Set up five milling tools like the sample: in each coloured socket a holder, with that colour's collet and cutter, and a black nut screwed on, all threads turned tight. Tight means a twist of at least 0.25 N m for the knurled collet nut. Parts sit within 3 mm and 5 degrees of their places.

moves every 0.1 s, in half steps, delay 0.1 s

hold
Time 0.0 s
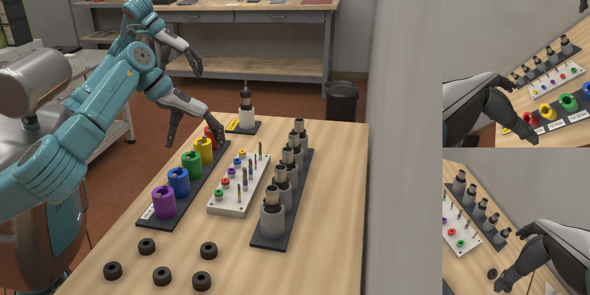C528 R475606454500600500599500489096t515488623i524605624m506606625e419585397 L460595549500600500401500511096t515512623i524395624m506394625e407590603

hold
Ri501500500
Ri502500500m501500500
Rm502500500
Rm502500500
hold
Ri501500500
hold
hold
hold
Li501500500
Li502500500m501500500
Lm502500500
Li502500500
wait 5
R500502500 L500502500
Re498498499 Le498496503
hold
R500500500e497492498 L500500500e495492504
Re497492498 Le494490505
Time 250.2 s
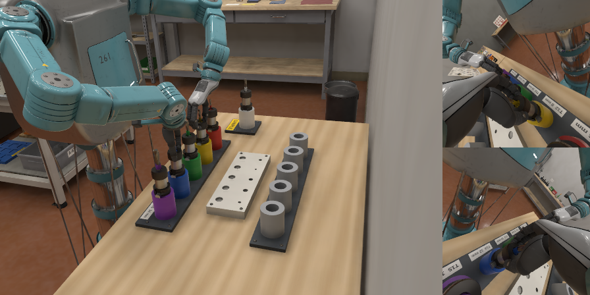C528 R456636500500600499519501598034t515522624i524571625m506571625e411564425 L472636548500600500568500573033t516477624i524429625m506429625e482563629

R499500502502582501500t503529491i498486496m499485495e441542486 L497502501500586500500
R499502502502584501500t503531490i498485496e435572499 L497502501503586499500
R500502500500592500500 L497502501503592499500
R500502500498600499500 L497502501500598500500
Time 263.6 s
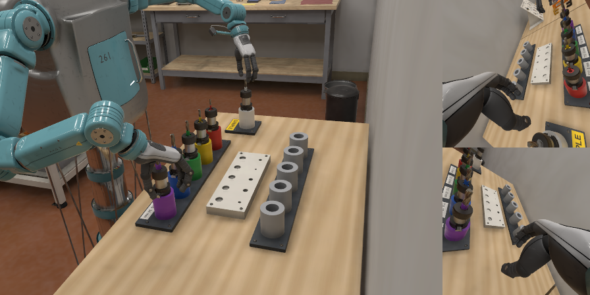C528 R459625438500600500590500544050t516514625i524579625m507579625e371596435 L512614595500600501455499589050t515486624i524421625m506421625e455548666

hold
hold
hold
hold
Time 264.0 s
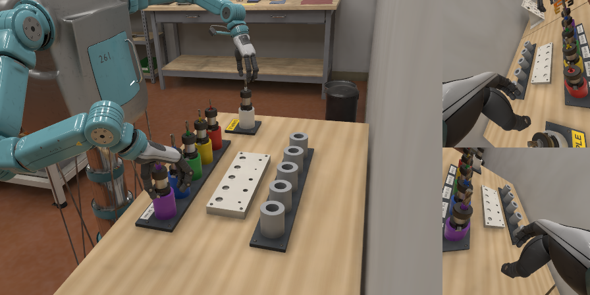C528 R459625438500600500590500544050t516514625i524579625m507579625e371596435 L512614595500600500456500590050t515486624i524421625m506421625e455548666

hold
hold
hold
hold
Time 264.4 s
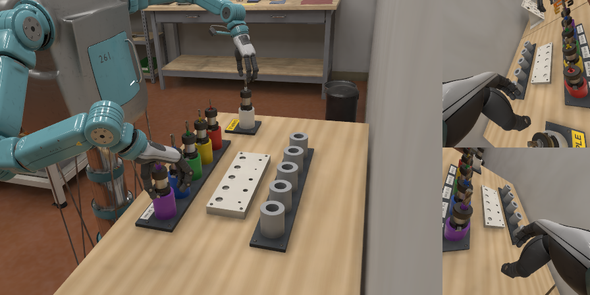C528 R459625438500600500590500544050t516514625i524579625m507579625e371596435 L512614595500600500456500590050t515486624i524421625m506421625e455548666

hold
hold
hold
hold
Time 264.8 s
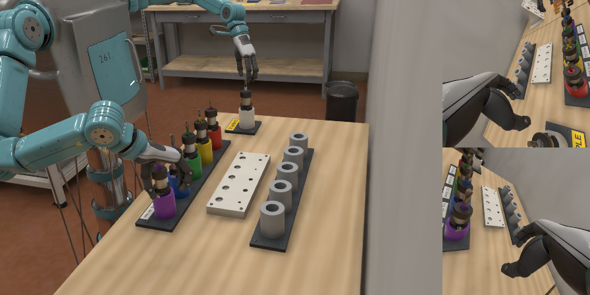C528 R459625438500600500590500544050t516514625i524579625m507579625e371596435 L512614595500600500456500590050t515486624i524421625m506421625e455548666

done
